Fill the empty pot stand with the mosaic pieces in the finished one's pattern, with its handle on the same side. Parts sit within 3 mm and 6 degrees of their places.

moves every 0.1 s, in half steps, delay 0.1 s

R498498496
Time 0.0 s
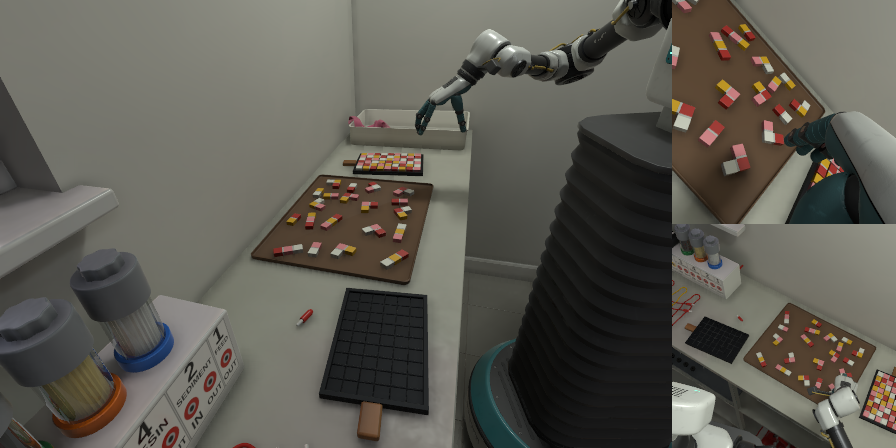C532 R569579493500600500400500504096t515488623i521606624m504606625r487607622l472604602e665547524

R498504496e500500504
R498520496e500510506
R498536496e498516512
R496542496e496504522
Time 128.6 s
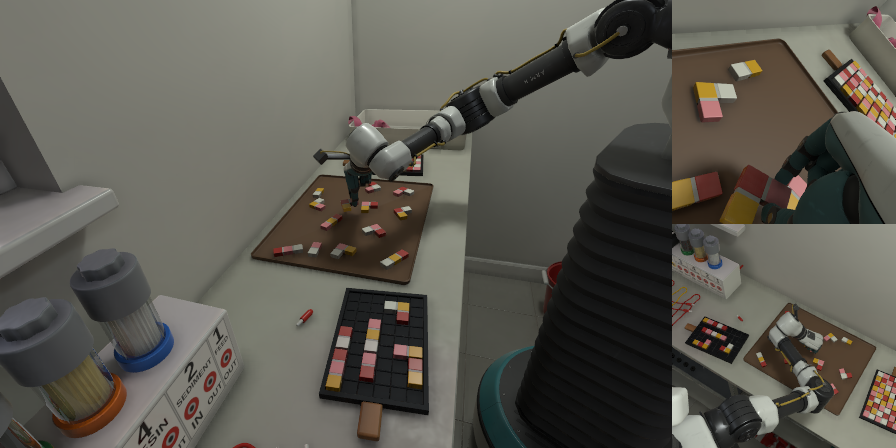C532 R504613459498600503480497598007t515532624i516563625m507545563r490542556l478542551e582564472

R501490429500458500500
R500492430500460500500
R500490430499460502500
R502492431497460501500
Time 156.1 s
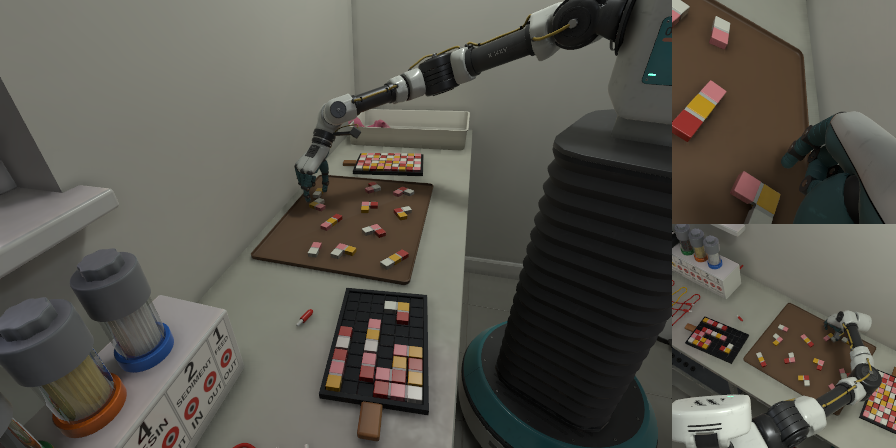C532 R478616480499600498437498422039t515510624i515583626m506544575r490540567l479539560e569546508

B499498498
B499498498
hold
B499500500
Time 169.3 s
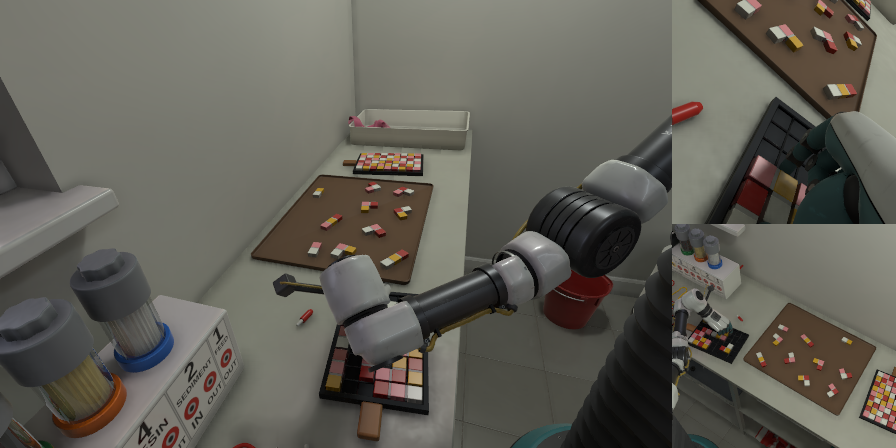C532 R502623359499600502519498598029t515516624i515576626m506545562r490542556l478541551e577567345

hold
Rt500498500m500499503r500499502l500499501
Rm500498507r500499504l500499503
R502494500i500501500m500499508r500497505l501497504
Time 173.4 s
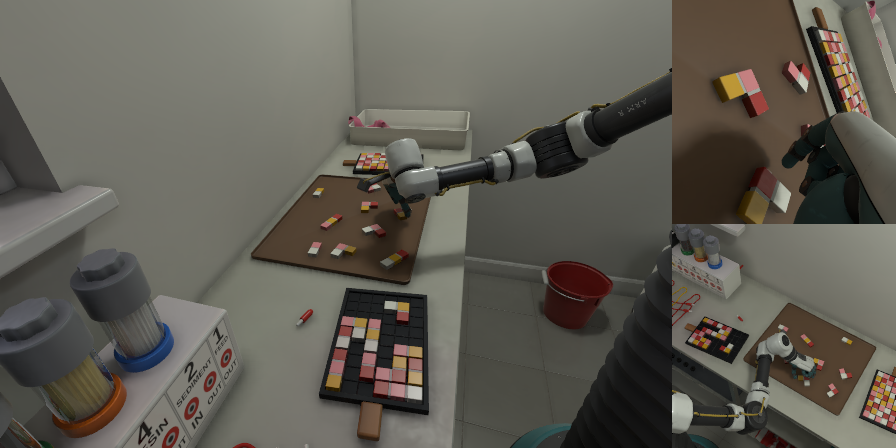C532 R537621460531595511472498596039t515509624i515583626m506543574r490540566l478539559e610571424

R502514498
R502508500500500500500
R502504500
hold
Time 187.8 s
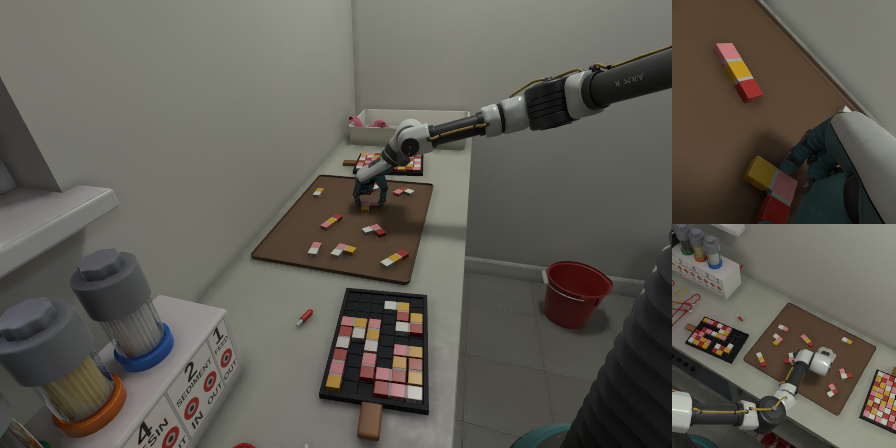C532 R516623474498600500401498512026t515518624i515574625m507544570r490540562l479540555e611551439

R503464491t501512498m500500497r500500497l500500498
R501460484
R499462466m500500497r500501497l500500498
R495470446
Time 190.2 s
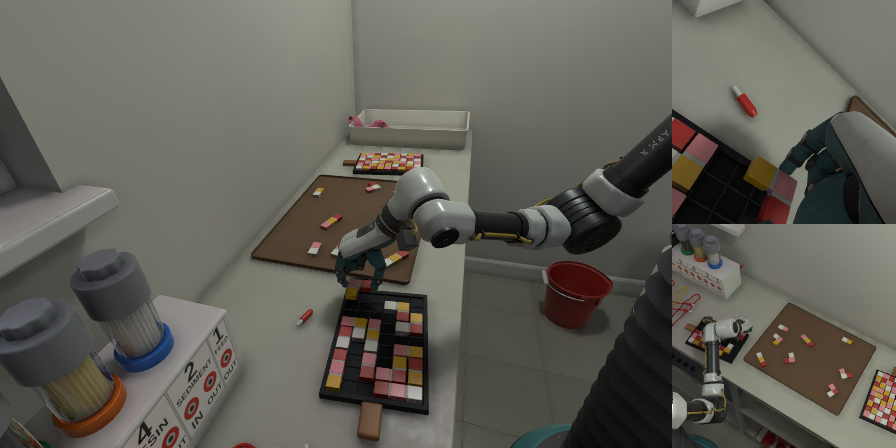C532 R504617380498600499402498519027t515518624i515574625m507545563r490543555l478542550e606590386

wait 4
R502498502
R502498502500502500500
hold
hold
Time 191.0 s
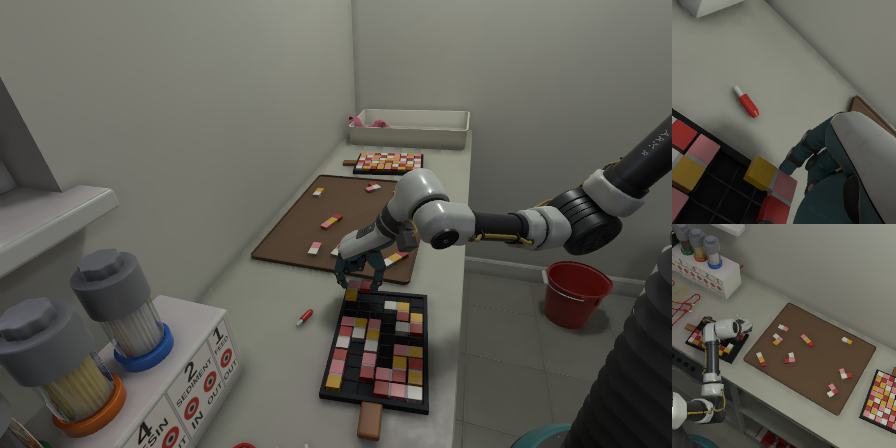C532 R504617380498600499402498519027t515518624i515574625m507545563r490543555l478542550e606590385

R502500498
R503504495500500502500
R503510495
R504514497
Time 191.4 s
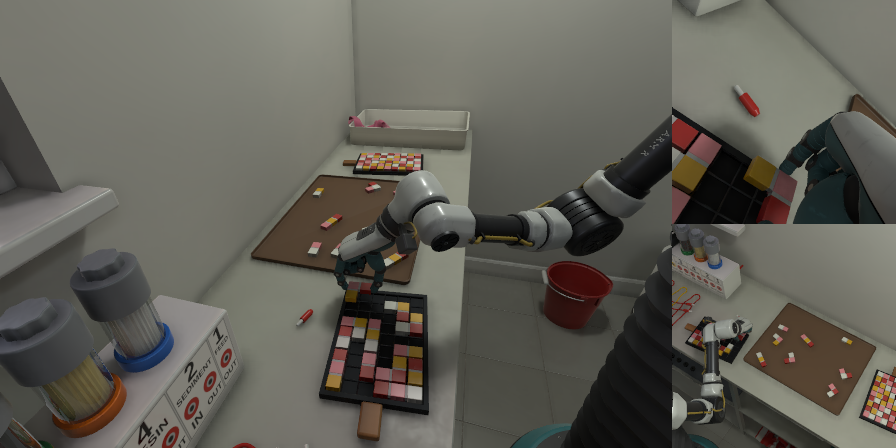C532 R504618380497600499402498520027t515518624i515574625m507545563r490543555l478542550e606590385

R502514498
R502510498
R502506498
R502504500t500509499i501491499
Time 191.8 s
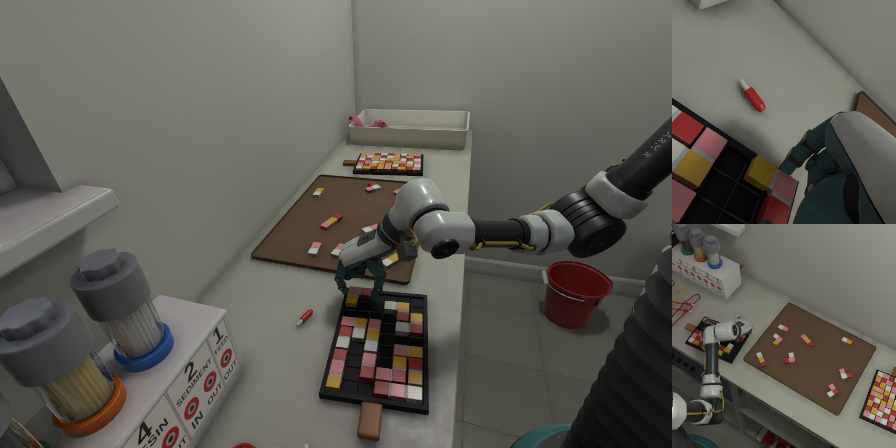C532 R504621380497600499402497520027t515518624i515574625m507545563r490543555l478542550e607591384

Rt500503500i500497500
Rt500499500i500501500
Rt500497500i500503500
R502496498t500495500i500505500
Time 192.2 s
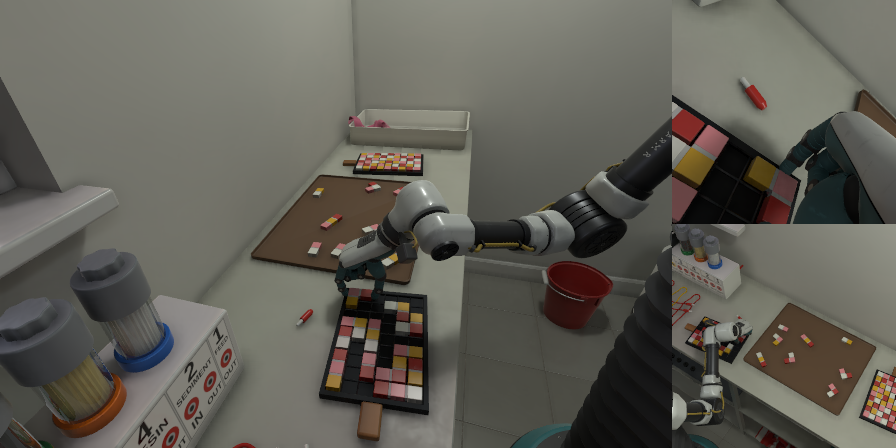C532 R504622380497600499402497520029t515516624i515576626m507545563r490543555l478542550e607591384

hold
Rt500498500m500499504r500499502l500499501
Rm500500506r500498506l501498505
Rm500500506r500499504l501499504
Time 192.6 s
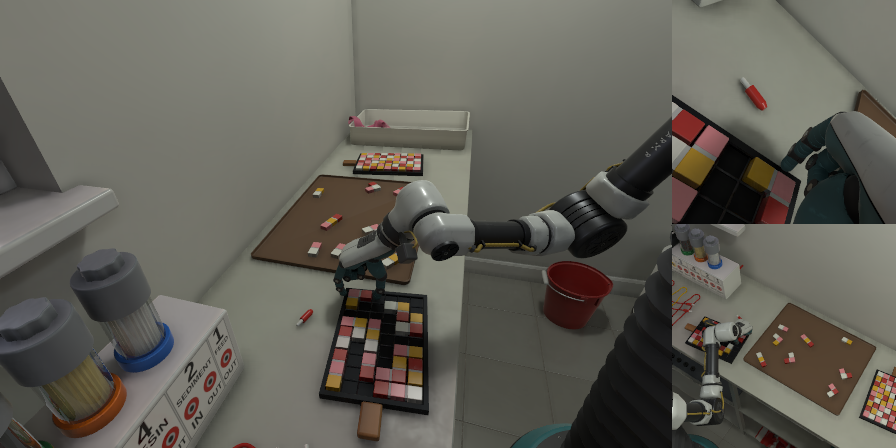C532 R504622380497600499402497520035t515513624i515580626m507544565r490542557l478541551e607591384

R502486500m500500506r501497504l500500505
R502476500m500499505r501498504l500499504
R500468502l501499504
R497468507t500505500i500495500m500500502r500501504l501499503
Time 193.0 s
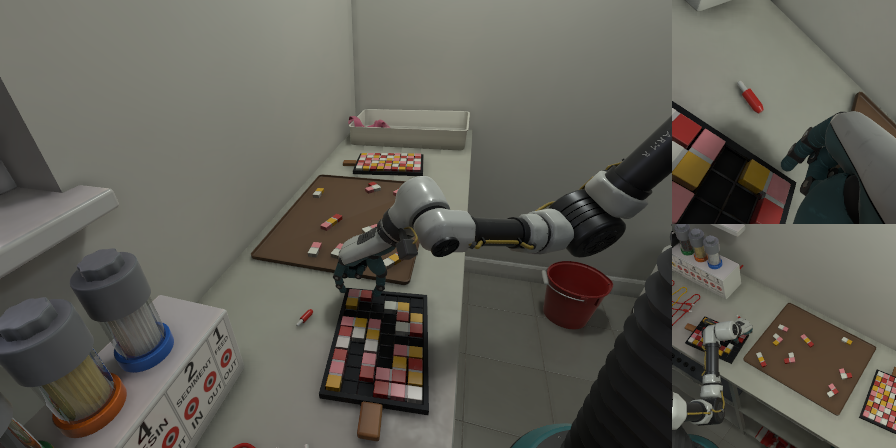C532 R504619380497600499402497520034t515513624i515580626m507544573r491539563l478539557e607591384

R489474522
R480480540t500505500i500495500
R469480558500502500500t500504500i500495500
R461478573t500504500
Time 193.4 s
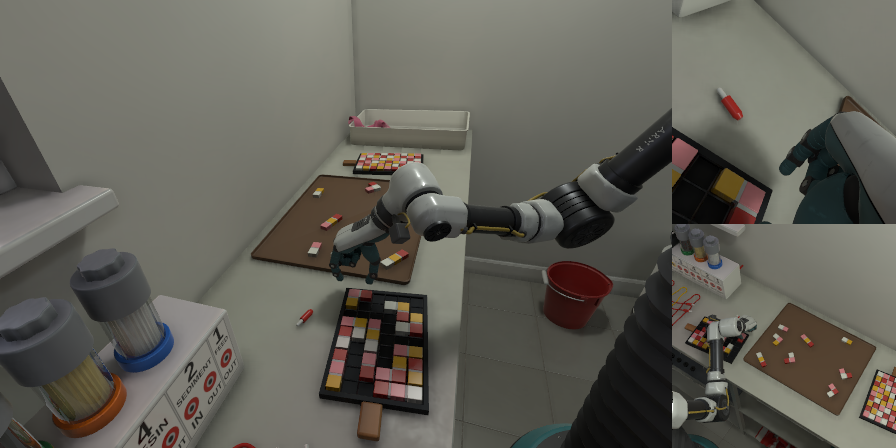C532 R500615387497600499402498520026t515518624i515574626m507544574r490540566l479539560e603587391

R456482580502504500500t500504500
R457486582t500502500i500496499
R458494580500504502500t501506499i501492498m500500498r500500498l500500498
R457498584t500501500i501500500m499500500r499500500l501500500
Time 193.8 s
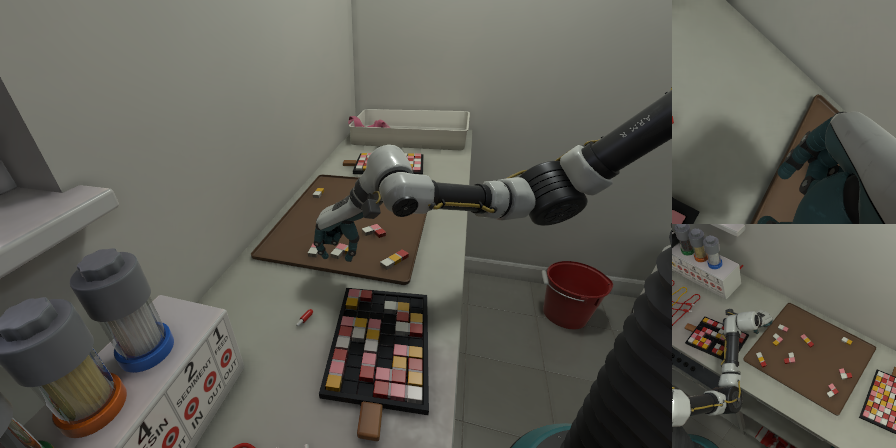C532 R492613402498600500402498522021t515521624i515570625m507544574r490540566l479539560e597582397

R457506582502502502500i500502500l500500501
R458508580502502502500r500500501l500500501
R464512569i499501500m500500501
R474510553500502500500
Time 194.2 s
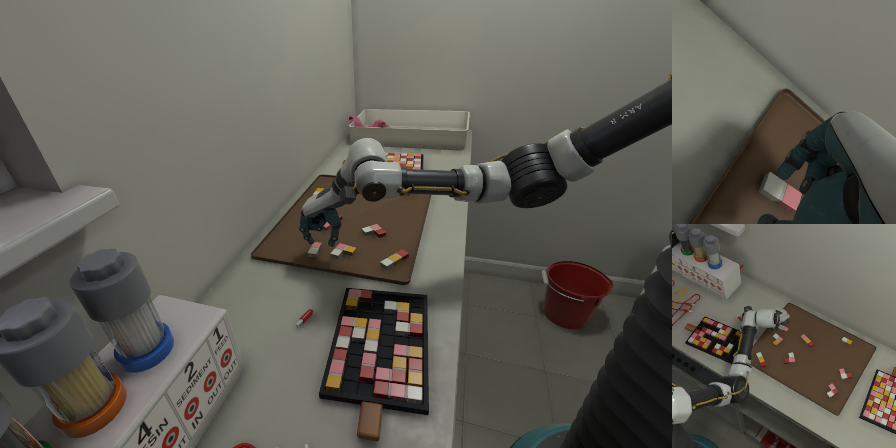C532 R483615418497600500403497524020t515522624i515571625m506544574r490540566l479539560e589574401

R483506535502502500500
R491500520502502502500
R497498509
hold
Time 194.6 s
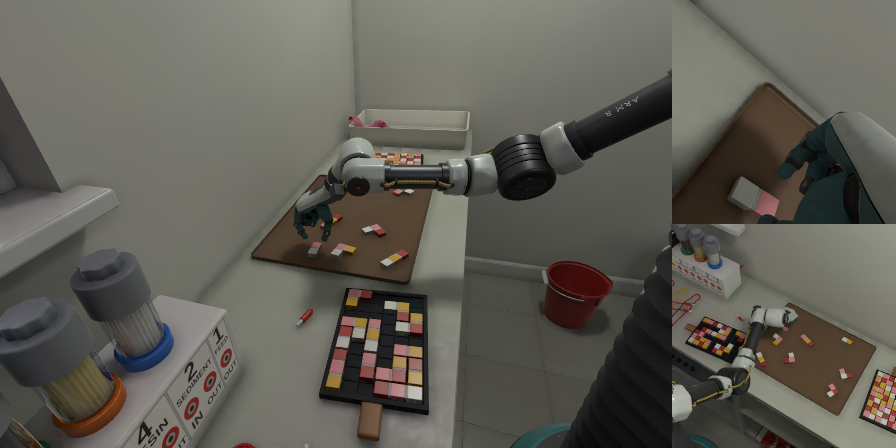C532 R479617425497600501403497525020t515522624i515571625m506544574r490540566l479539560e583569401

hold
hold
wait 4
R504506497
R504516497
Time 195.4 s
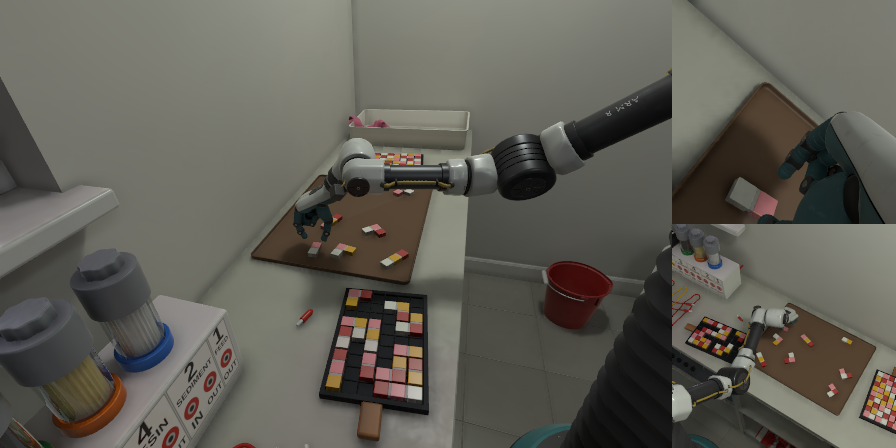C532 R479617425497600501403497525020t515522624i515571625m506544574r490540566l479539560e583569401

R504522499
R502518500
R502514500
R502510500
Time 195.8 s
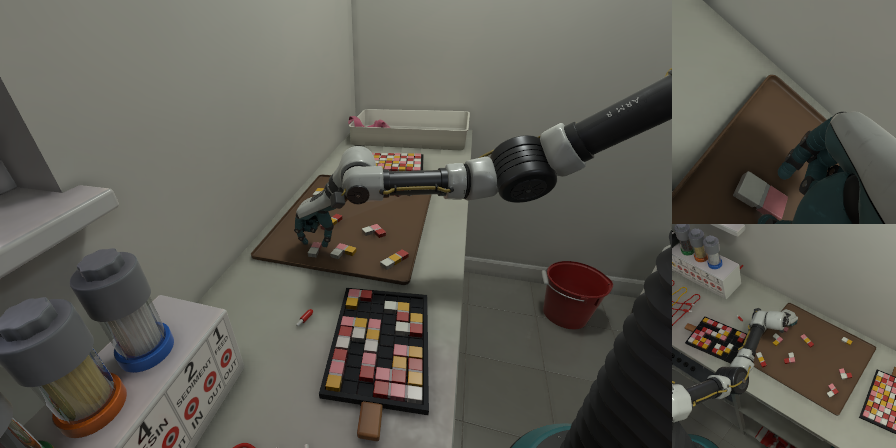C532 R479622425497600501403497525020t515522624i515571625m506544574r490540566l479539560e582569400

R504506497500500500500
R504504497
hold
hold
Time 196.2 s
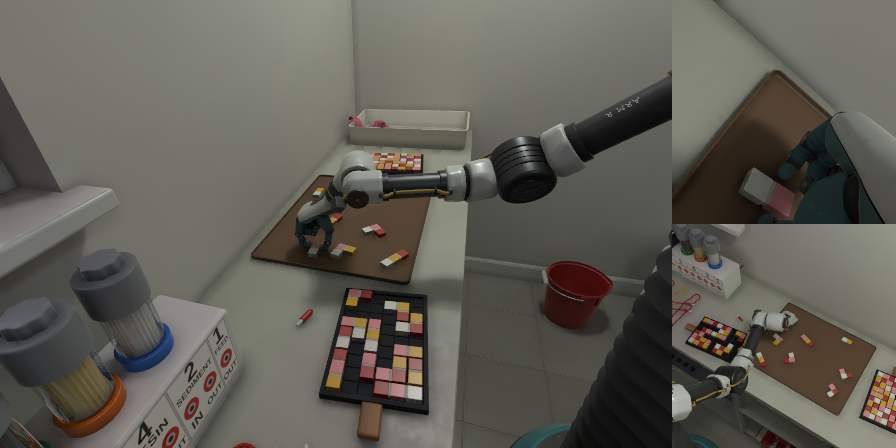C532 R479624425497600501403497525020t515522624i515571625m506544574r490540566l479539560e582569399

hold
Rt500505500i500496500
hold
Rt500505500i500496500
Rt500504500i500496500
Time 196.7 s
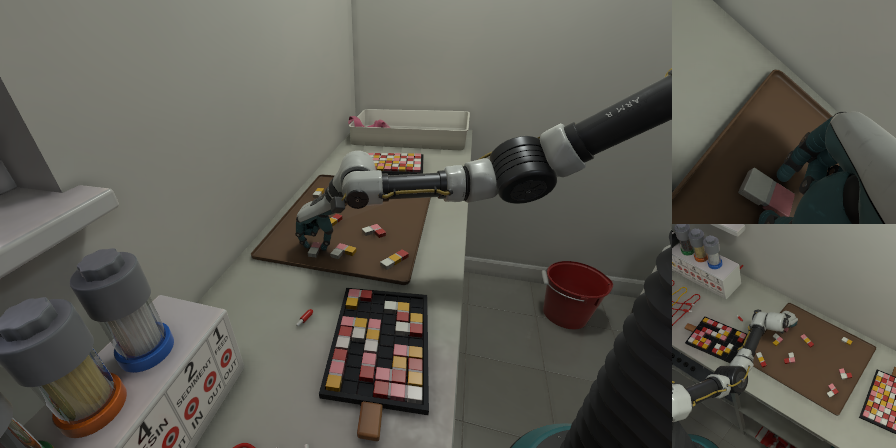C532 R479624425497600501403497525015t515526624i515568625m506544574r490540566l479539560e582569399

Rt500504500i500496500
Rt500504500i500496500
Rt500504500i500496500
Rt500501500i500499500
Rt500504498i500495498m500500499r500500499l500500499
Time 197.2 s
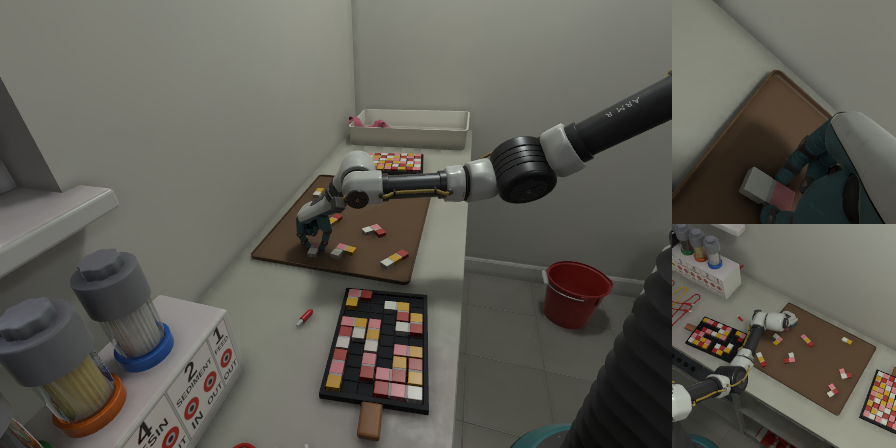C532 R479624425497600501403497525009t515530625i515565626m506544574r490540566l479539560e582569399

Rt500509497i501491497m500500497r500500497l501500497
Rt501511497i502489497
Rm500500497r500500497l501501497
R504490499m500500497r500500497l501500497
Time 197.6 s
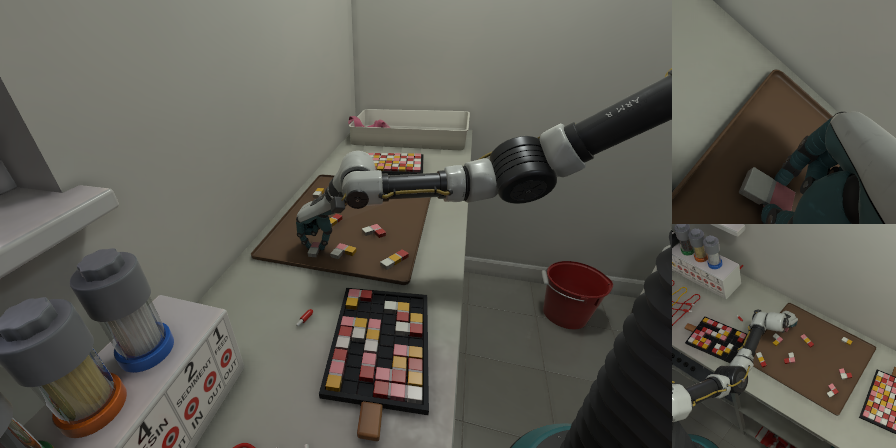C532 R479624425497600501403497525007t515531624i516563625m506544571r490540563l479539557e582569399

R504480497m500500497l500500498
R504470497m500500497r500500497l500500498
R505462493500498500500
R505462483500492500500m500500497r500501497l500501498
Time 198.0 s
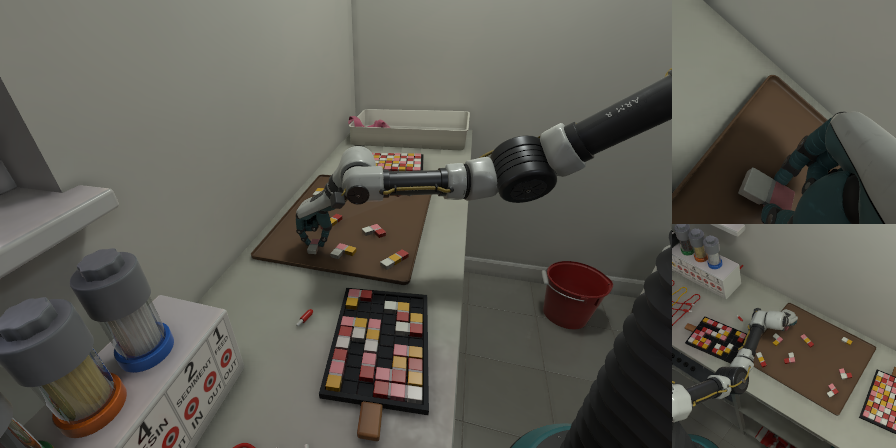C532 R479620425497600501403497525007t515531624i516563625m506544568r490540560l479539554e582569399

R509470468500484500500
R512476449500476500500m500500497l500501498
R517480432500468500500m500500497r499501498
R519480420498462500500
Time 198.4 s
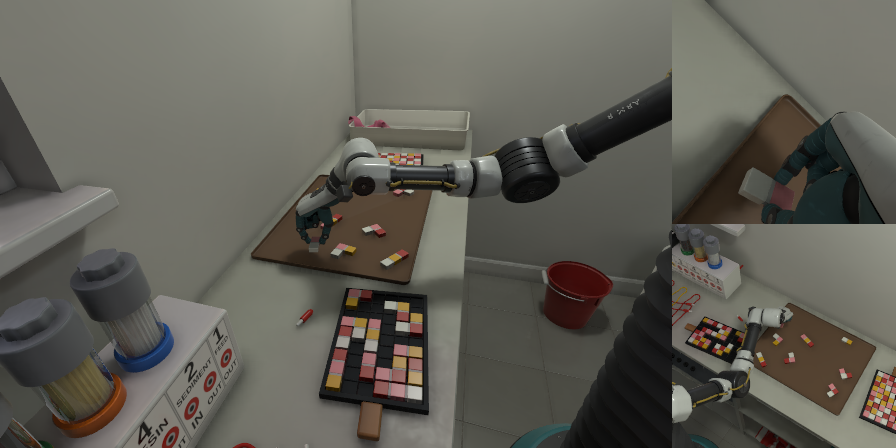C532 R481615418497600501401497512007t515531624i516563625m506544565r491541557l479541552e585571401

R519482418498460498500
R519482418500458498500m500501499r500502499l500501499
R519484416500458500500
R519486416498460500500
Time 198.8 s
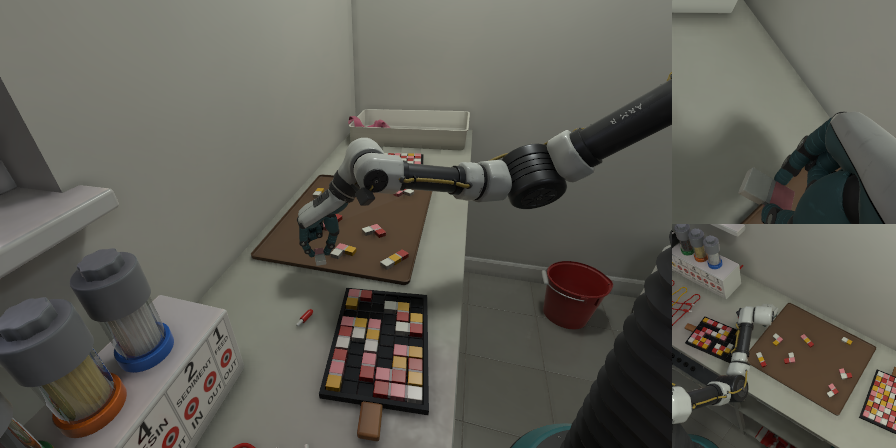C532 R485612399498600500402498481008t515531624i516563625m506545563r490543556l478542551e588575400

R519486416498460500500
R519488418498458500500
R519490418500458500500
R517494418500460500500
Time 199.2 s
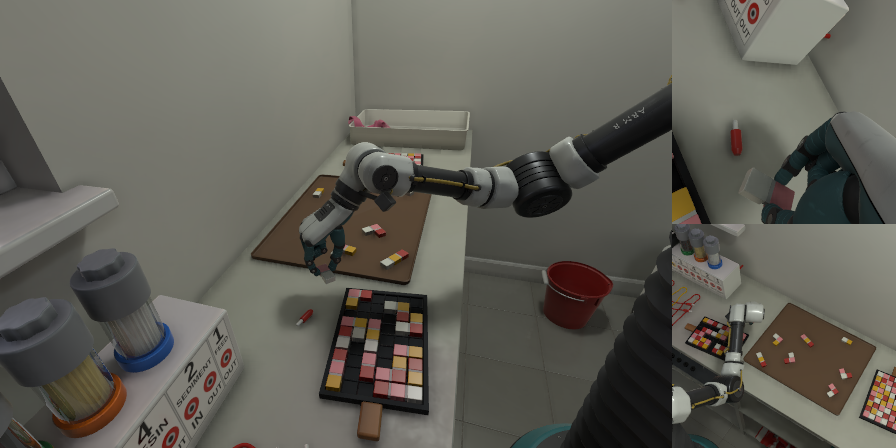C532 R488611385498600498410497457008t515531624i516563625m506545562r490543556l478542551e589576397

R519496416498460498500
R519500418498460498500
R519500418500460500500
R519504416500460500500
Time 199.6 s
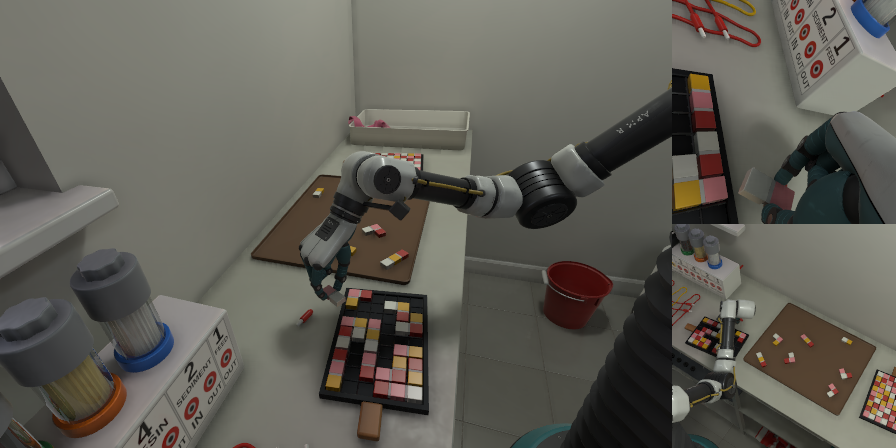C532 R491611368499600497425497434008t515531624i516563625m506545562r490543556l478542551e587577390

R519506416500460500500
R519506418500460498500t503510497
R519508416498458498500
R519508418498458500500
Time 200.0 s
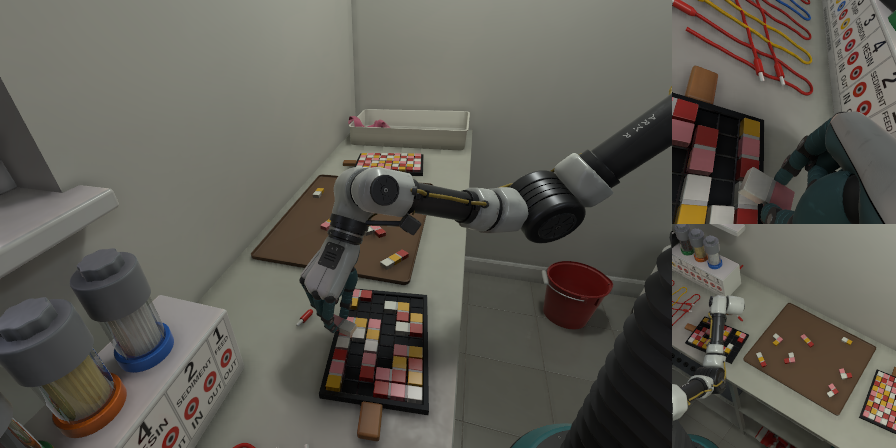C532 R494613352500600497447498415008t516531624i516563625m506545562r490543556l478542551e584578379

R519512418500460500500
R518510424500464500500
R516508435500470500500t500510497i501490497
R511504454500478500500
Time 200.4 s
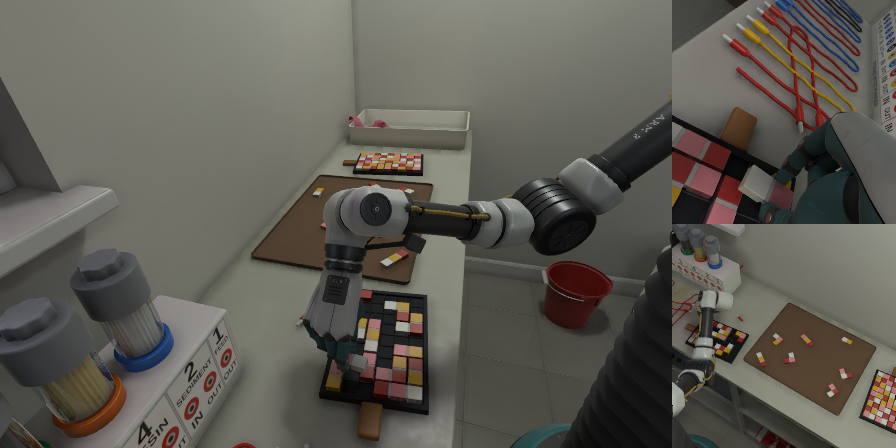C532 R498616336501600497471497404008t517532624i516563625m506545562r490543556l478542551e580575368

R509502470500484500500
R506500485
R503498493
R502496498500500500500
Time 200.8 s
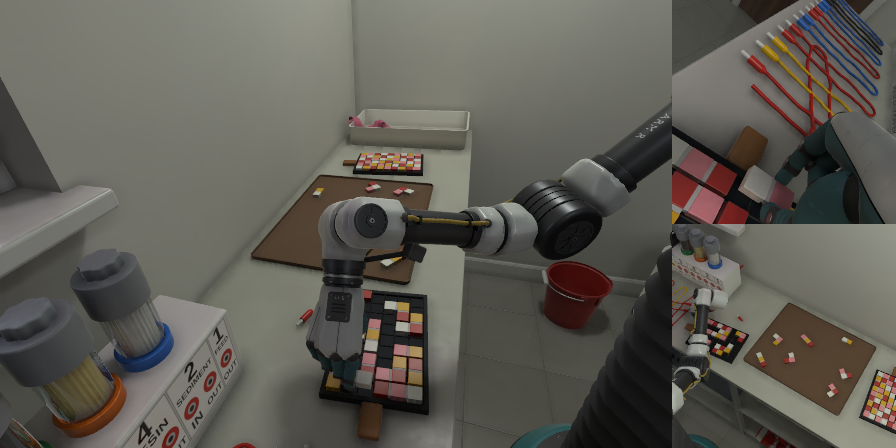C532 R499617331501600497480497402008t517532624i516563625m506545562r490543556l478542551e579573363

hold
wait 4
R502498502t499510497
hold
hold
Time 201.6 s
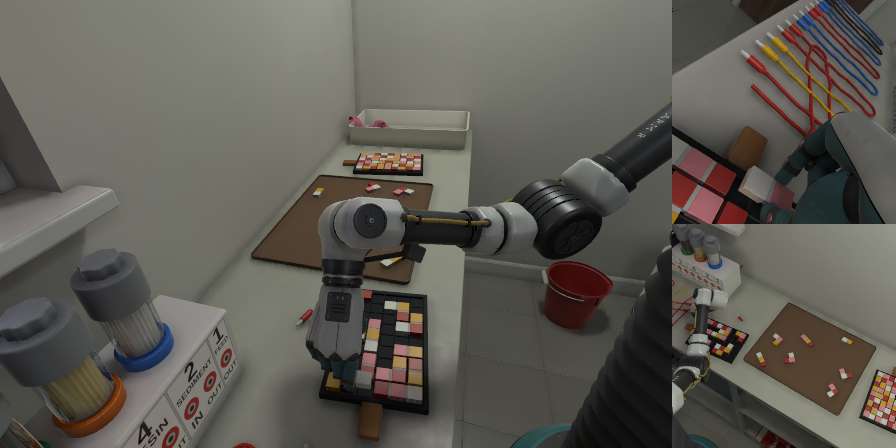C532 R499617331501600497480497402008t516532624i516563625m506545562r490543556l478542551e578573363

hold
R504500499
R506506499500500502500
R506512499
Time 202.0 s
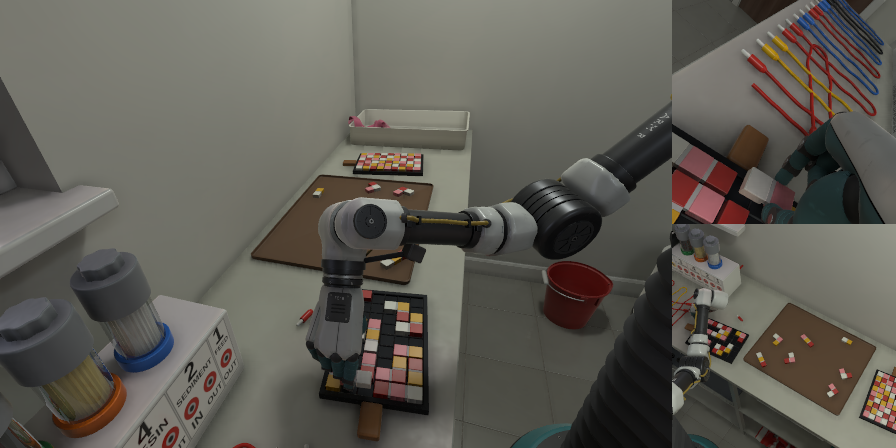C532 R499617331501600497480497402008t515532624i516563625m506545562r490543556l478542551e578573363

R504514499
R502512500
R502508498
R502504498
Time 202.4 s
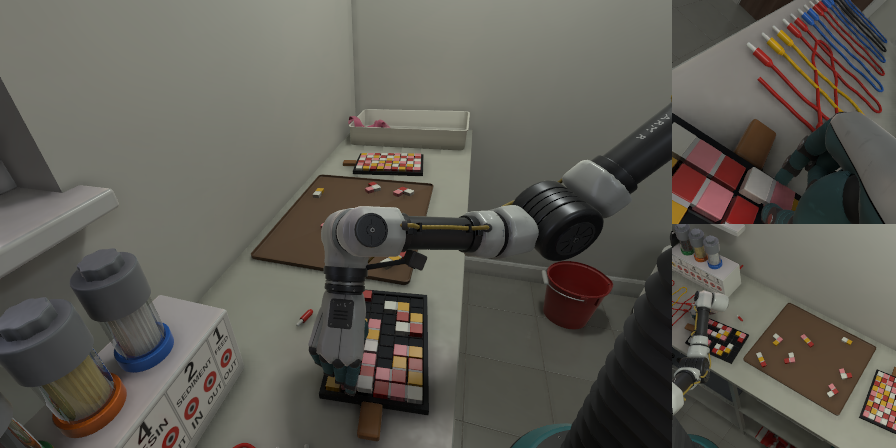C532 R499621331501600497480497402008t515532624i516563625m506545562r490543556l478542551e579574363

R502502498t501507498i501492498
R504500499t500502499i500497499
Rt500499500i500501500
Rt500497500i500503500
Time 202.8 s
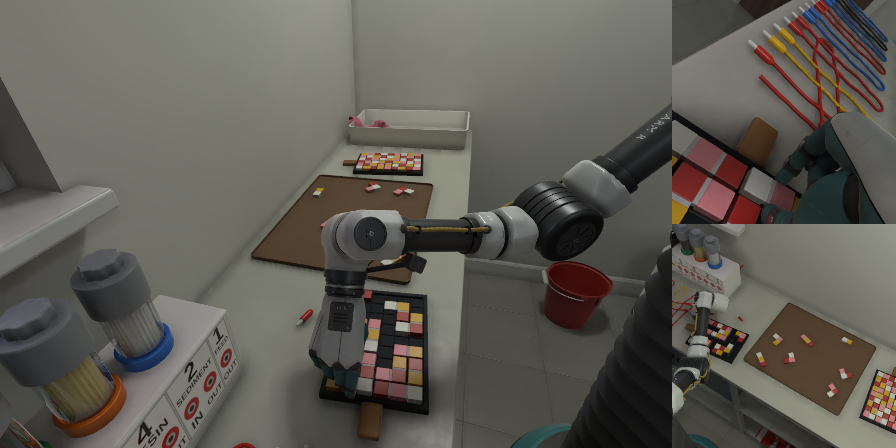C532 R499622331500600497480497402009t515530624i515564625m506545562r490543556l478542551e579574363

Rt500497500i500504500
hold
Rt500498500i500501500m500499504r500499502l500499501
Rt500498500m500498507r500498506l501498505
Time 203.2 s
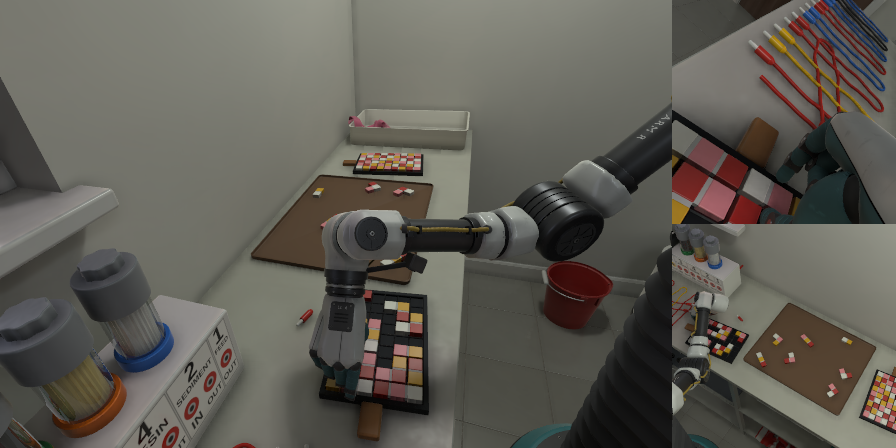C532 R499622331500600497480497402014t515527624i515568625m506545563r490543556l478542551e579574363

R502496498i500501500m500499509r500498504l500499504
R502486498m500498504r500497504l500500504
R502476500m500499503r500498504l500499504
R503470504m500500502l501499504
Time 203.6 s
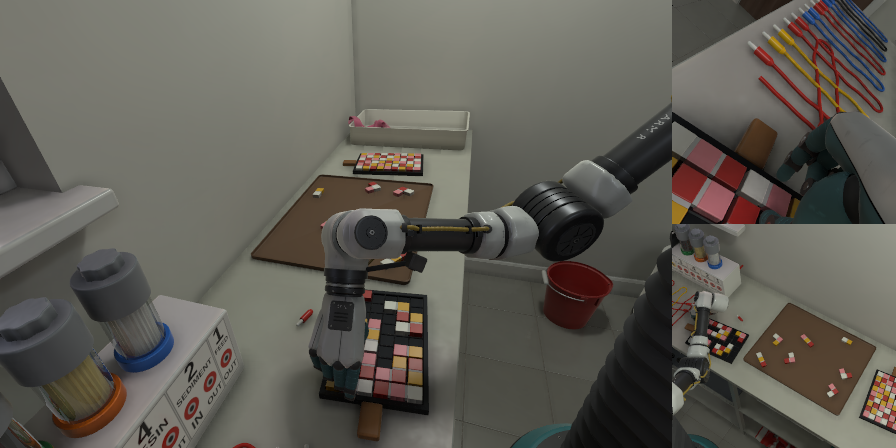C532 R499621331500600497480497402015t515526624i515569625m506542571r490540561l478540556e579574363

R504472512500502500500t500493500i500506500l501499503
R507476529500506500500t500484500i500515500m500501502r500500502
R510482549500512500500
R514484573500518500500t500490500r500501501
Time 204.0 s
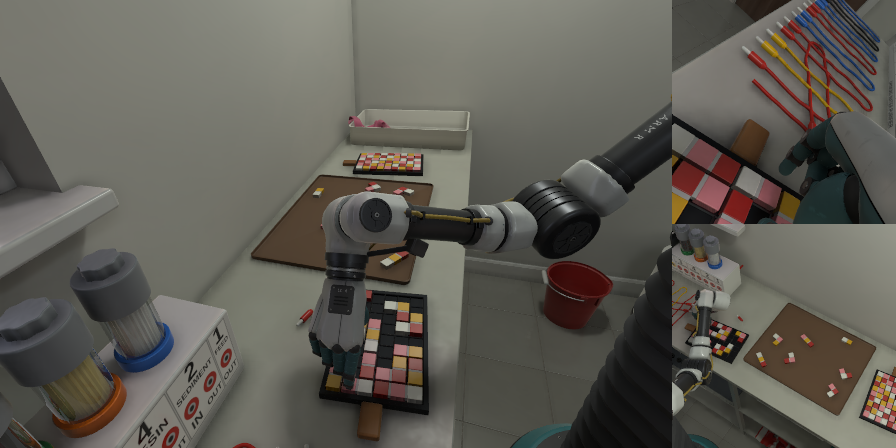C532 R499616335500600497478497403030t515516624i515579625m506543573r490539565l479539559e580575366

R517482591500522500500m500501501r500501501
R519480602500526500500
R519482602500526500500
R517484603502524500500
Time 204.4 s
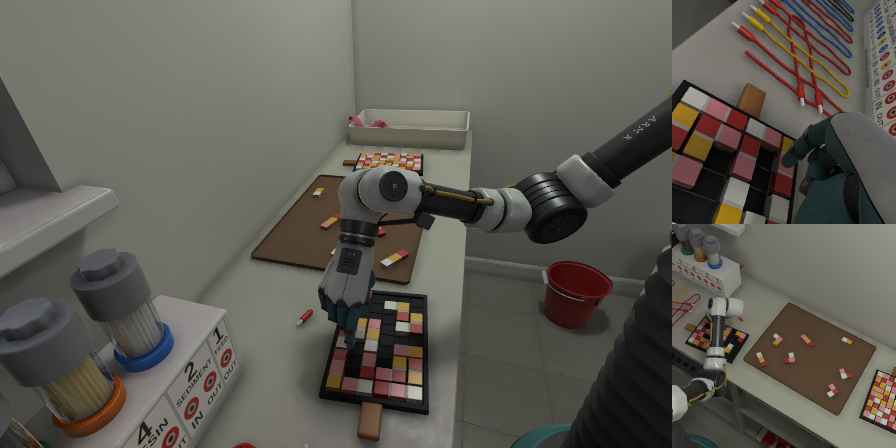C532 R502613354500600497462497407039t515509624i515584625m506544574r490540566l479539559e586579381

R516486601502524500500
R517488603500526500500
R517490605500526500500
R517492605500526500500
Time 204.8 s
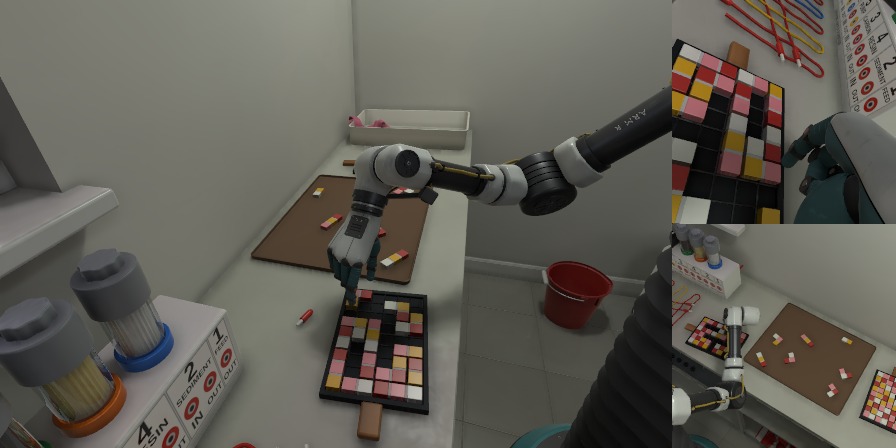C532 R505611374499600498447498415039t515509624i515584625m506544574r490540566l479539559e593578400

R519494602500524500500
R519498604502524500500
R519500602502524502500
R517504603502526502500
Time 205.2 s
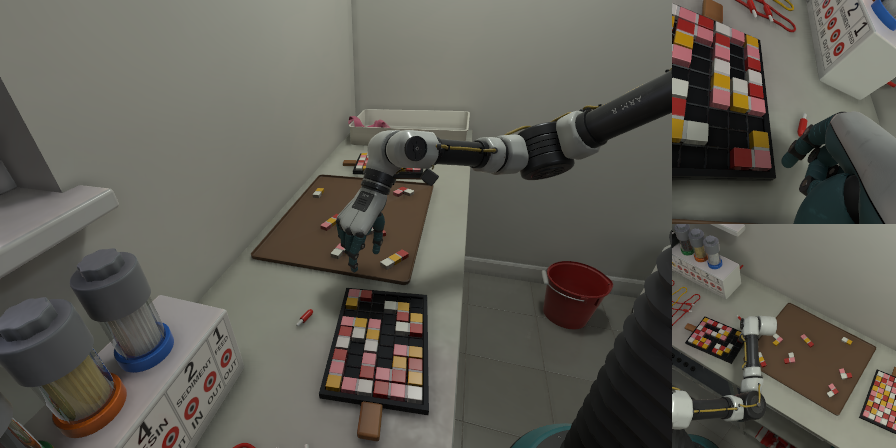C532 R509611396499600498433498426039t515509624i515584625m506544574r490540566l479539559e602570420

R517506605500526500500
R517508605500526500500
R517510603500526500500
R516512601502524500500
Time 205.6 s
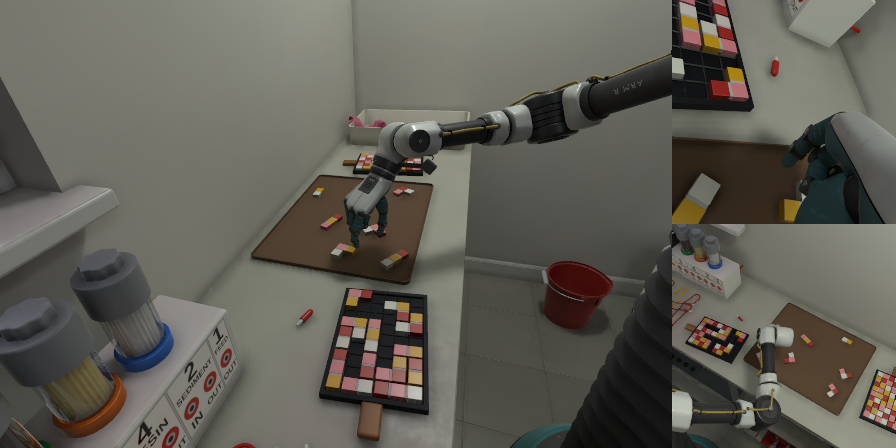C532 R512613417499600499421498439039t515509624i515584625m506544574r490540566l479539559e609557435

R516512599502524500500
R516510587502522500500
R513508569502518500500
R509506545500512500500
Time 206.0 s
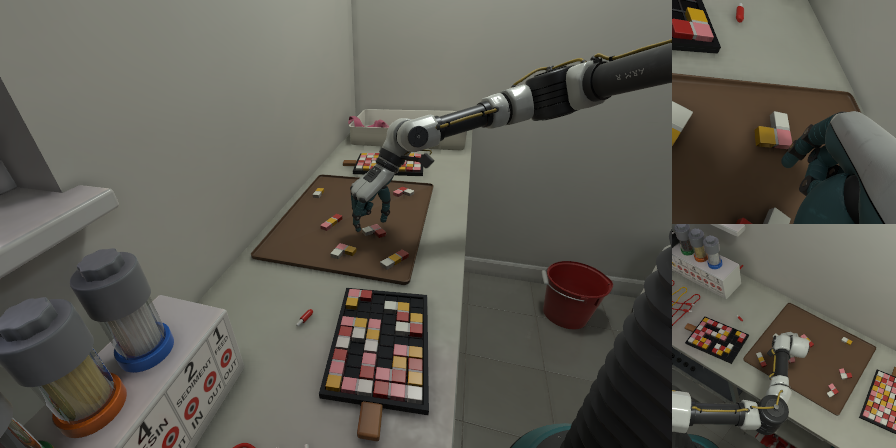C532 R514616436499600499412499452039t515509624i515584625m506544574r490540566l479539559e612547442

R506502525500506500500
R504498512
hold
hold
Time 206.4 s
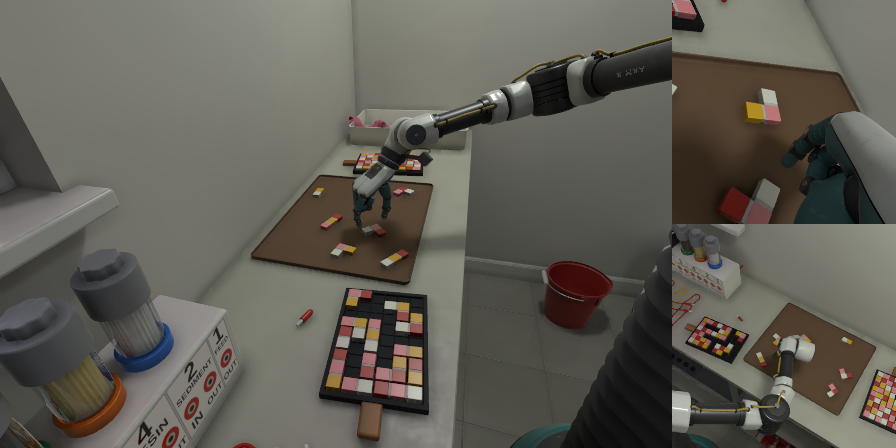C532 R515617441499600499410499456039t515509624i515584625m506544574r490540566l479539559e613544443

hold
hold
hold
R501496496
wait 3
R504508497500504500500
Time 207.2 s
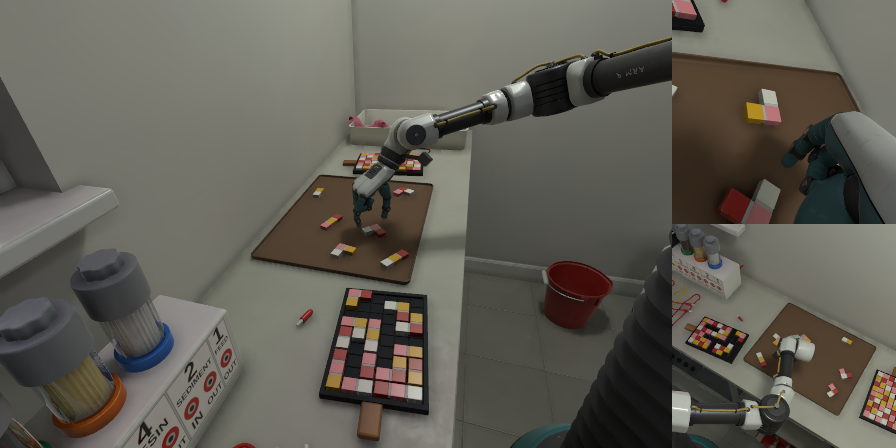C532 R515617441499600499410499456039t515509624i515584625m506544574r490540566l479539559e613545443

R504518497
R504522499502504502500
R502520498
R502516498
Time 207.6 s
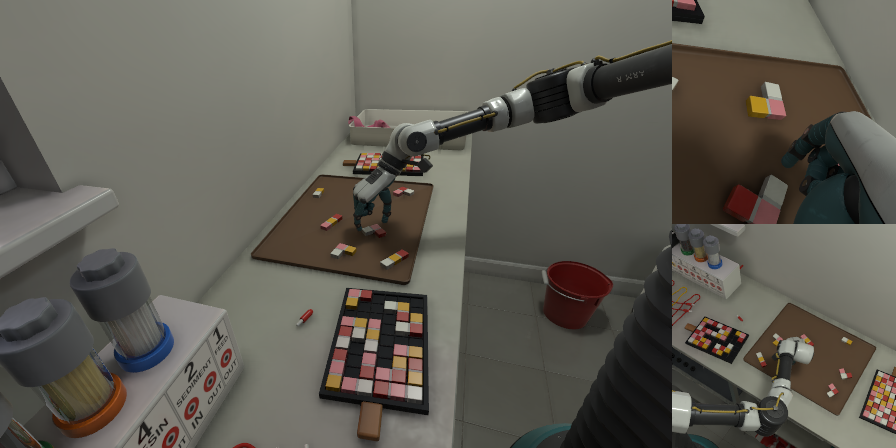C532 R515621441498600500409498458039t515509624i515584625m506544574r490540566l479539559e613548441

R502512498500500500500
R502506498
R502504498
R502500498
